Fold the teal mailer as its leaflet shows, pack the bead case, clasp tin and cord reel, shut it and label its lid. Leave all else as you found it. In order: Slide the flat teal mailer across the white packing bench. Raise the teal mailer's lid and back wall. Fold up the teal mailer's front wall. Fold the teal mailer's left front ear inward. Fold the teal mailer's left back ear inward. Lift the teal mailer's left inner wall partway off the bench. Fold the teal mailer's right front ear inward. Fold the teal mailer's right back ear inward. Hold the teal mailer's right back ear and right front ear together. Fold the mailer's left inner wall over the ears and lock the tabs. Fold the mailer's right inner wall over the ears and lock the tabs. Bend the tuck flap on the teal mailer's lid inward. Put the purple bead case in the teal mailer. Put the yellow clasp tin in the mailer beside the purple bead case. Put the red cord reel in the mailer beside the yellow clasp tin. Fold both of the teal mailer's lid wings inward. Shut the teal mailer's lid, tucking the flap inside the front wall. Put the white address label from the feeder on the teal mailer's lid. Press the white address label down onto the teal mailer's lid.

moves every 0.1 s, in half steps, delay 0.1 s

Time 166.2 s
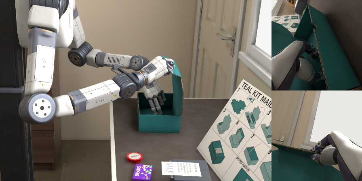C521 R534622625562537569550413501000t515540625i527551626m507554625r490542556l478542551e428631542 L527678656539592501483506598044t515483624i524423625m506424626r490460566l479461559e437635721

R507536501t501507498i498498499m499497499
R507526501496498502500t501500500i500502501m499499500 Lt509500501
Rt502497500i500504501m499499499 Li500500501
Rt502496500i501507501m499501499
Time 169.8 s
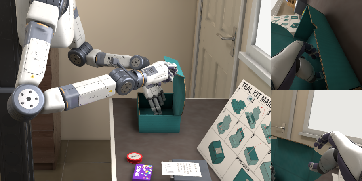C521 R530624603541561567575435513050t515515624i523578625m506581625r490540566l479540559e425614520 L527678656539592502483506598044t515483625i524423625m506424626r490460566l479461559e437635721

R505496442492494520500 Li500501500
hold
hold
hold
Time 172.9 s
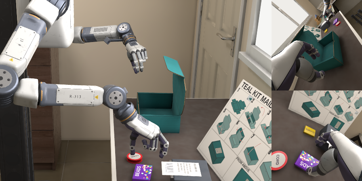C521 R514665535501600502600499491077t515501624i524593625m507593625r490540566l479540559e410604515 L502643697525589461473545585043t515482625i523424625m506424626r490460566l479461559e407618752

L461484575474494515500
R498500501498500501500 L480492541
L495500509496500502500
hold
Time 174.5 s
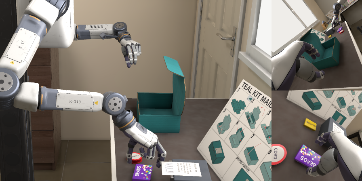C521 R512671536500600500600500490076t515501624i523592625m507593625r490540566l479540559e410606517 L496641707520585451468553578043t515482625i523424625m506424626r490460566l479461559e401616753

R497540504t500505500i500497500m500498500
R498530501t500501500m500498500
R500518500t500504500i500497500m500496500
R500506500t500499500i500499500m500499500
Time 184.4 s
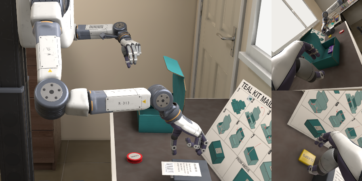C521 R547665547500600500599500515065t515507624i524587625m506587625r490540566l479539559e443614521 L496641707520585451468553578043t515482625i523424625m506424626r490460566l479461559e401616753

R499558503501504502500t500506500i500496500m500497500r500500499
R501548502t500504500i500495500m500495500r501500500
R501538502t500505500i500497500m500497500r500500499
R500530500t500501500m500498500r500500501
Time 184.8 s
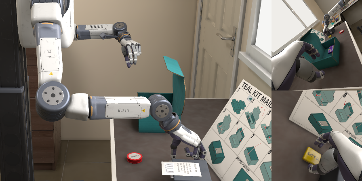C521 R547675547499600500599501512059t515511624i524584625m506585625r490540566l479539559e443618525 L496641707520585451468553578043t515482625i523424625m506424626r490460566l479461559e401616753

R500516500t500505500i500497500m500498500r500500499
R500506500t500499500i500499500m500499500r500500501
hold
Rt500505500i500494500m500494500
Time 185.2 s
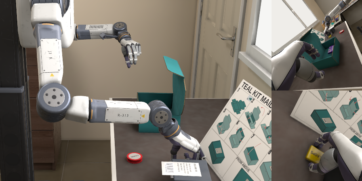C521 R547679547500600500599500512055t515512624i524581625m506582625r490540566l479539559e444619526 L496641707520585451468553578043t515482625i523424625m506424626r490460566l479461559e401616753

Rt500512500i500488500m500488500
Ri500488500m500488500
Rm500489500
Rt501506499i499499500m500499499r500500499
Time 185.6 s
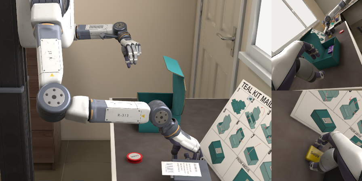C521 R547679547500600500599500512041t515517625i524573626m506574626r490540567l479539559e444619526 L496641707520585451468553578043t515482625i523424625m506424626r490460566l479461559e401616753

Rt501514497i499497499m500498498r500500497l500501498
Rt502520495i499495498m500495497l501500497
Rt501517496i499492498r500500497l501500497
Rt501517496i499489498m499489497r500500497l501501498
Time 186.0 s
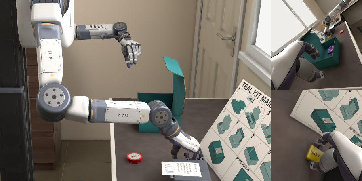C521 R547679547500600500599500512040t515520624i524575625m507575625r490540564l479539557e444619526 L496641707520585451468553578043t515482625i523424625m506424626r490460566l479461559e401616753

Rt501517497r500500497l500500498
Rr500500497l500500498
R500500500
R500484500m500491498r500500497l500501498
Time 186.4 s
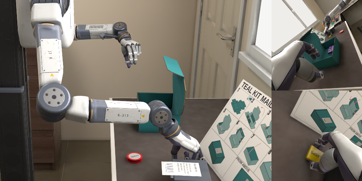C521 R547679547500600500599500512040t515519624i524574625m506574625r490540560l479539554e444619526 L496641707520585451468553578043t515482625i523424625m506424626r490460566l479461559e401616753

R500456500
R502434499
R500426500t501519496r500501498l500501498
R499428503
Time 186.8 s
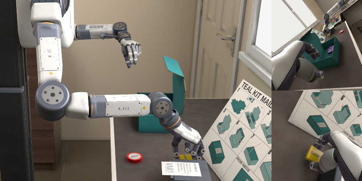C521 R547670547500600500599500512040t515519624i524574625m506574625r490540558l479540552e443617524 L496641707520585451468553578043t515482625i523424625m506424626r490460566l479461559e401616753

R497428504
R489436519500502500500r499501499l500501500
R474450542
R455470567500502500500
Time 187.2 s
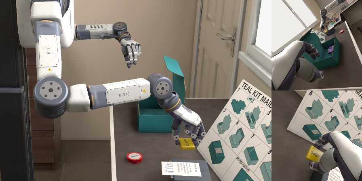C521 R545656550500600500599500512040t515519624i524574625m506574625r490541556l478542551e444612520 L496641707520585451468553578043t515482625i523424625m506424626r490460566l479461559e401616753

R443484584500504500500r500502499
R436494596
R438496595500504500500
R437498598501504502500
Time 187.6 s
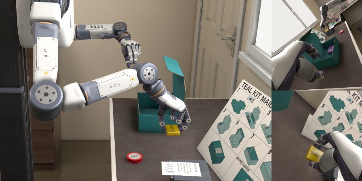C521 R534652567500600500600500510040t515519624i524574625m506574625r490543556l478542551e439616522 L496641707520585451468553578043t515482625i523424625m506424626r490460566l479461559e401616753

R437496598501504502500
R439498599500504500500
R444498603500504500500
R458500605
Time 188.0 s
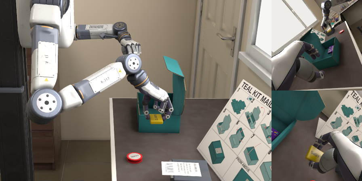C521 R520652590500600500600500506040t515519624i524574625m506574625r490543555l478542551e435627535 L496641707520585451468553578043t515482625i523424625m506424626r490460566l479461559e401616753

R474502606
R492504606
R505506605
R511506604
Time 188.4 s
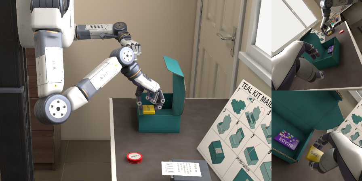C521 R516652609500600500600500505040t515519624i524574625m506574625r490543555l478542551e438633547 L496641707520585451468553578043t515482625i523424625m506424626r490460566l479461559e401616753

R512506601
R512506601
R513506603e548504575
R511506599e557496561
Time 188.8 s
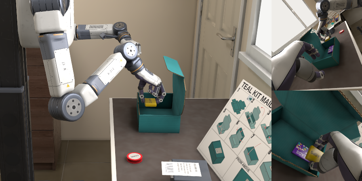C521 R519653630500600500600500505040t515519624i524574625m506574625r490543555l478542551e446638566 L496641707520585451468553578043t515482625i523424625m506424626r490460566l479461559e401616753

R514506600e551494566
R516518581e530496561
R521536552
R522552522
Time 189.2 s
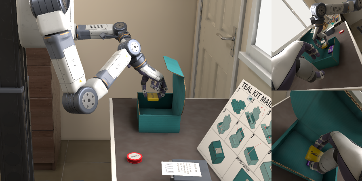C521 R522656648500600500600500506040t515519624i524574625m506574625r490543555l478542551e455638579 L496641707520585451468553578043t515482625i523424625m506424626r490460566l479461559e401616753

R518560509
R511562504
R503562501
R500554500500502500500
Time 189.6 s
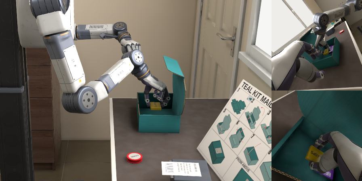C521 R525670650500600500600500506040t515519624i524574625m506574625r490543555l478542551e454638581 L496641707520585451468553578043t515482625i523424625m506424626r490460566l479461559e401616753

R499544498
R500532500
R500524500
R500514500
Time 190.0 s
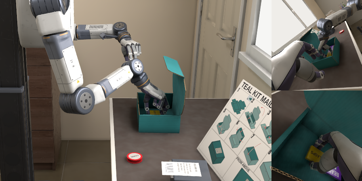C521 R525677650500600500600500505040t515519624i524574625m506574625r490543555l478542551e453638581 L496641707520585451468553578043t515482625i523424625m506424626r490460566l479461559e401616753

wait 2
Rt501514498i500493499m500493498
Rt500505500i500498500m500498500
Rt500499500i500501500m500501500
Rt500497500i500503500m500503500
Rt500495500i500505500m500505500
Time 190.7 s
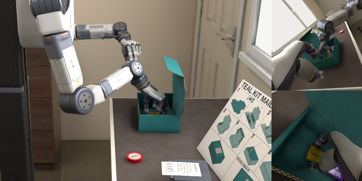C521 R525678650500600500600500505042t515517625i524574625m506575626r490543555l478542551e452639581 L496641707520585451468553578043t515482625i523424625m506424626r490460566l479461559e401616753

Rt500495500i500506500m500506500r500498504l501498503
Rt500498500i500503500m500504500l500499503
Rm500501500r500498507l500498505
R500496500r500500504l500499503
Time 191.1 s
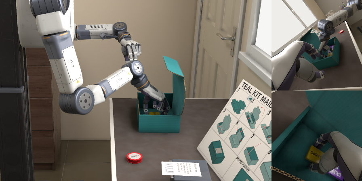C521 R525678650500600500600500505053t515513625i524580625m506581626r490542559l478541553e452639581 L496641707520585451468553578043t515482625i523424625m506424626r490460566l479461559e401616753

R500472500r500500502e509496496
R500446500r500500502l501500502e514496497
R500430500e517496503
R497430499r500500502e514496506
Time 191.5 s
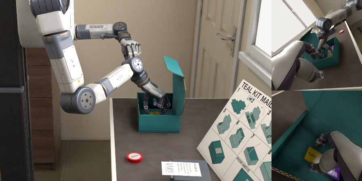C521 R525673650500600500600500505052t515513625i524580625m506580626r490541563l478540557e454638580 L496641707520585451468553578043t515482625i523424625m506424626r490460566l479461559e401616753

R489430492r500500502l500500502
R479434479
R475448450r500499501
R478468424e492498430
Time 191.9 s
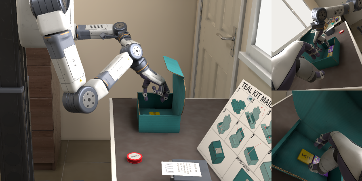C521 R523658648500600500600500505052t515513625i524580625m506580626r490541565l478539559e455637580 L496641707520585451468553578043t515482625i523424625m506424626r490460566l479461559e401616753

R482484404e488492408
R487490397e479488403
R486494395e467486407
R486494395e464480404
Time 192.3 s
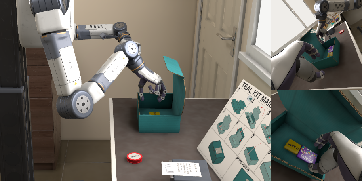C521 R519653631500600500600500505052t515513625i524580625m506580626r490540566l478539559e452636564 L496641707520585451468553578043t515482625i523424625m506424626r490460566l479461559e401616753

R486494395
R488494394
R488494394
R487496397t500497500i500503500m500503500
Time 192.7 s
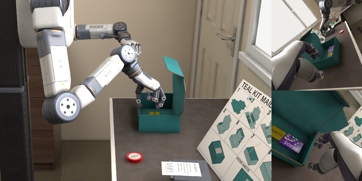C521 R516652606500600500600500505052t515513625i524580625m506580626r490540566l478539559e442629540 L496641707520585451468553578043t515482625i523424625m506424626r490460566l479461559e401616753

R483512402500494500500
R480526410500490500500t500495500i500506500m500505500
R476534411500488500500
R474532410500488500500t501495500i500505500m500505500
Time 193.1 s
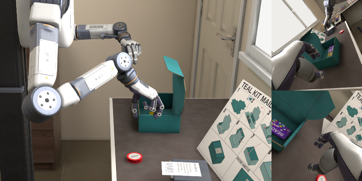C521 R513654589500600500600500508058t514510625i524584625m506584626r490540566l478539559e433619526 L496641707520585451468553578043t515482625i523424625m506424626r490460566l479461559e401616753

R474532410500488500500t501496500i500504500m500504500e456402424
R475532412500488500500t500494500i500505500m500505500e465398433
R475534414500488500500t500495500i500504500m500505500e473402446
R477532418500488500500e481410456
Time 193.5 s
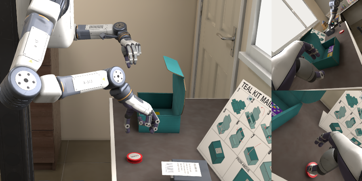C521 R508661571500600500599500517070t515505625i524590625m507589626r490540566l478539559e424600510 L496641707520585451468553578043t515482625i523424625m506424626r490460566l479461559e401616753

R485520447e492444475
hold
hold
hold
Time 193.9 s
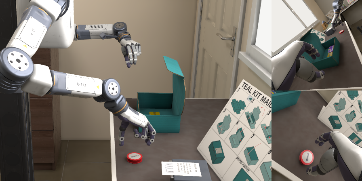C521 R505665559500600500597500522076t515501625i524592625m507593626r490540566l478539559e421588504 L496641707520585451468553578043t515482625i523424625m506424626r490460566l479461559e401616753

R500524500t500502500i500499500m500499500
R500548500t500507500i499497500m500497499r500500498l501500498
R501556502t500502500i500499500m500499500r500500501l501500500
R501548502t500507500i500496500m500496500r500500499l500500499
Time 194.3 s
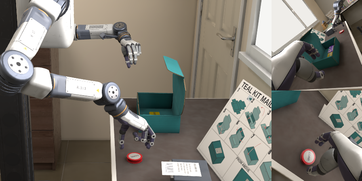C521 R505671560500600500598500522070t515505625i524590625m507591625r490540565l479539559e420594507 L496641707520585451468553578043t515482625i523424625m506424626r490460566l479461559e401616753

R500540500t500501500i500499500m500498500r500500501l500500501
R500530500t500508500i500496500m500495500r500501499l500500499
R500516500t500501500i500499500m500499500r500500501l500500501
R500506500t500498500
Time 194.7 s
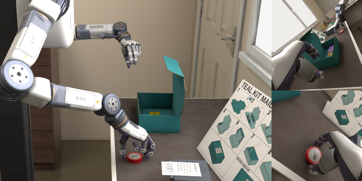C521 R505678560500600500598500522064t515509625i524588625m506588625r490540565l479539559e419598509 L496641707520585451468553578043t515482625i523424625m506424626r490460566l479461559e401616753

hold
Rt500505500i500494500m500494500
Rt500510500i500488500m500488500
Rt500510500i500488500m500488500
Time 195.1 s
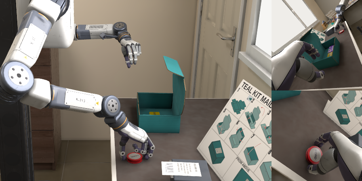C521 R505679560500600500598500522058t515511625i524584626m506584625r490540566l478539560e419598509 L496641707520585451468553578043t515482625i523424625m506424626r490460566l479461559e401616753

Rt500510500i500489500m500489500
Rt500503499i500500499m500500499
Rt501511498i499498499m500498498r500500498l500500498
Rt501518497i499495499m500495498r500500497l501500497
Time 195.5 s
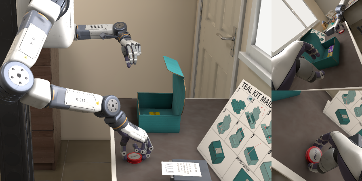C521 R505679560500600500598500522050t515513625i524578625m507578626r490540566l478539560e419598509 L496641707520585451468553578043t515482625i523424625m506424626r490460566l479461559e401616753

Ri499492499m500493498r500500497
Rt501517497i499489499m499490498r500500497l501501497
Rr500500497
Rm500490498r500500497l500500498
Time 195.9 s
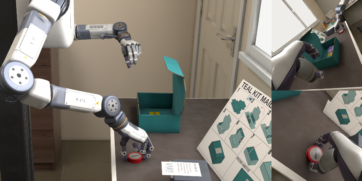C521 R505679560500600500598500522048t515516624i524578625m506578625r490540563l479540556e419598509 L496641707520585451468553578043t515482625i523424625m506424626r490460566l479461559e401616753

Rt501518497r500500497l500500498
hold
Rr500501497l500501498
R500486500
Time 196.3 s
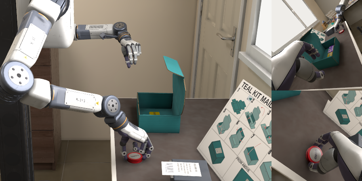C521 R505679560500600500598500522047t515515624i524577625m506577625r491540559l479540553e419598509 L496641707520585451468553578043t515482625i523424625m506424626r490460566l479461559e401616753

R501460502
R503440510m500492498r499501499l500501498
R505436524500502500500
R513442545500506500500
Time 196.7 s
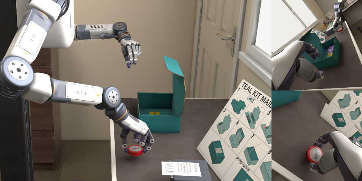C521 R505669562500600500598500522047t515515624i524577625m506578625r490541557l478542551e420594507 L496641707520585451468553578043t515482625i523424625m506424626r490460566l479461559e401616753

R520450568500510500500r500502499
R525456586500512500500
R526458594500512500500
R528460598500512500500
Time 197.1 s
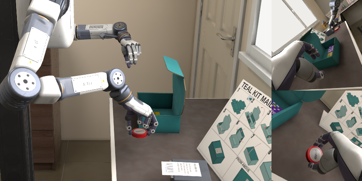C521 R510659578500600500599500514047t515515624i524577625m506578625r490543556l478542550e426609515 L496641707520585451468553578043t515482625i523424625m506424626r490460566l479461559e401616753

R525464597500512500500
R523468600500510500500
R518476600500508500500
R516488599
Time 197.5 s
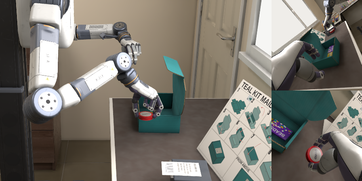C521 R514653595500600500600500507047t515515624i524577625m506578625r490543556l478542550e435623529 L496641707520585451468553578043t515482625i523424625m506424626r490460566l479461559e401616753

R513498598500504500500e551544591
R510502598
R508504594
R508504592
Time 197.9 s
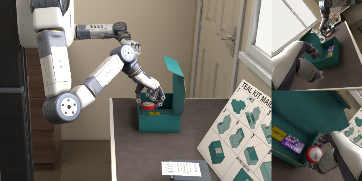C521 R516652616500600500600500505047t515515624i524577625m506578625r490543556l478542550e445633548 L496641707520585451468553578043t515482625i523424625m506424626r490460566l479461559e401616753

R508504594
R508504594
R507506595
R508506594e530502579
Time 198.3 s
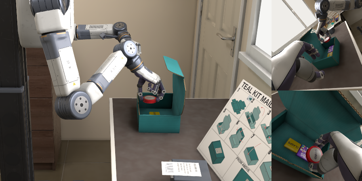C521 R518653635500600500600500505047t515515624i524577625m506578625r490543556l478542550e452637566 L496641707520585451468553578043t515482625i523424625m506424626r490460566l479461559e401616753

R508504592e531498576
R508504592
R508504592
R514514578
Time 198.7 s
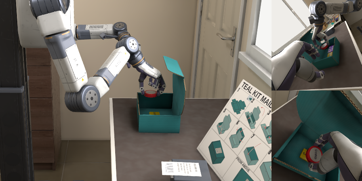C521 R520654654500600500600500505047t515515624i524577625m506578625r490543556l478542550e457637582 L496641707520585451468553578043t515482625i523424625m506424626r490460566l479461559e401616753

R521536548
R523554524
R518562509
R509562505
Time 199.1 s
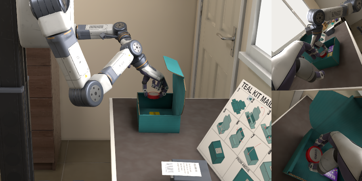C521 R524662664500600500600500505047t515515624i524577625m506578625r490543556l478542550e459636592 L496641707520585451468553578043t515482625i523424625m506424626r490460566l479461559e401616753

R503562501e494502492
R500554500
R500542500
R499532498
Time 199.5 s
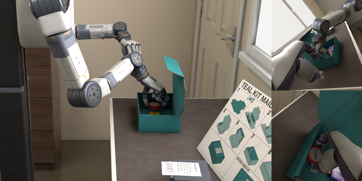C521 R524675664500600500600500505047t515515624i524577625m506578625r490543556l478542550e457636591 L496641707520585451468553578043t515482625i523424625m506424626r490460566l479461559e401616753

R499524498
R500514500
R500506500
hold
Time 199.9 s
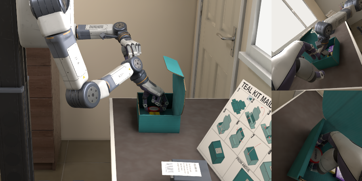C521 R524678664500600500600500505047t515515624i524577625m506578625r490543556l478542550e457637590 L496641707520585451468553578043t515482625i523424625m506424626r490460566l479461559e401616753

hold
Rt500509499i499495499m500496499
Rt499500500i500499500m500499500
Rt500498500i500502500m500502500
Rt500496500i500504500m500504500
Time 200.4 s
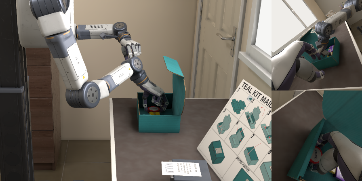C521 R524678664500600500600500505050t515513624i524578625m506578625r490543556l478542550e457637590 L496641707520585451468553578043t515482625i523424625m506424626r490460566l479461559e401616753

Rt500494500i500508500m500507500r500499502l500499501
Rt500495500r500497503l501498505
Rt500498500i500504500r500498506l500499504
Rr500499504l501498504
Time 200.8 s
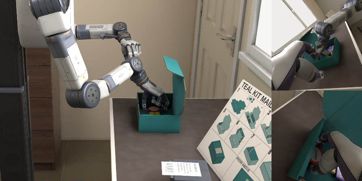C521 R524678664500600500600500505062t515508624i524585626m506585625r490541558l478540553e457637590 L496641707520585451468553578043t515482625i523424625m506424626r490460566l479461559e401616753

R500484500l500499504
R500458500r500500502l501499504
R500434500r500500502l500500503
R500428500r500500502
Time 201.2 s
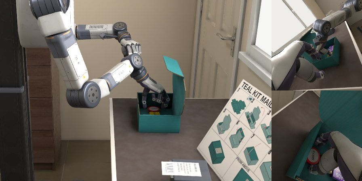C521 R524673664500600500600500505062t515508624i524586625m506585625r490540563l479539558e457637591 L496641707520585451468553578043t515482625i523424625m506424626r490460566l479461559e401616753

R493428495r500500502e516494501
R481428485r500500502
R476440461r500500502
R477462431
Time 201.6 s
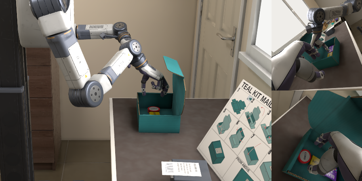C521 R522658662501600501600499505062t515508624i524586625m506585625r490540565l478539559e459636591 L496641707520585451468553578043t515482625i523424625m506424626r490460566l479461559e401616753

R483480406
R488490394
R492494393e479500408
R492496393e477494404
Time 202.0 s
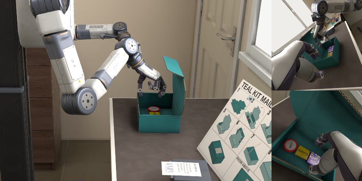C521 R518654643500600500600500505062t515508624i524586625m506585625r490540566l478539559e455638577 L496641707520585451468553578043t515482625i523424625m506424626r490460566l479461559e401616753

R492494393e472488407
R491494391e465482406 L500500500
R489496392e464476404 L511496499497492508500m500501500
R490496394e462468405 L531490496489478523500
